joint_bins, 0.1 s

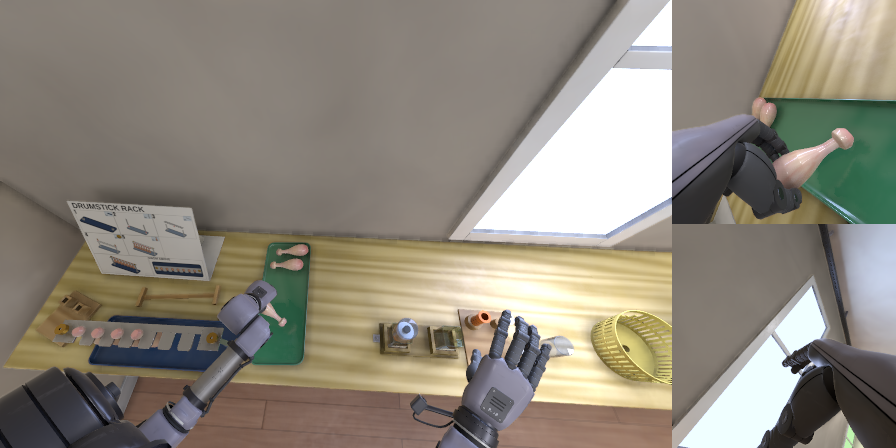R joints -25 3 138 164 14 -164, 447 -165 414, 89 -5 -45, 45 1 89, 96, tips 15 -12 123, 26 105 124, 5 106 125, -16 106 122, -40 102 103. L joints -28 8 111 -11 -59 6, 276 365 88, -21 28 -94, -98 -6 20, 38, tips 15 -20 124, 23 -73 126, 5 -72 125, -12 -42 56, -27 -39 52. Torso joints 678. Base. Camera 218 38 938, 45 30 -84, 55 -83 0

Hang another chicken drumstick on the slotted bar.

128 128 128 129 128 127 255 128 128 128 128 128 128 128 128 128 128 128 128 128 128 128 116 123 138 133 126 97 62 128 128 128 128 128 128 128 128 128 128 128 128 128 128 128 128 128 128 128
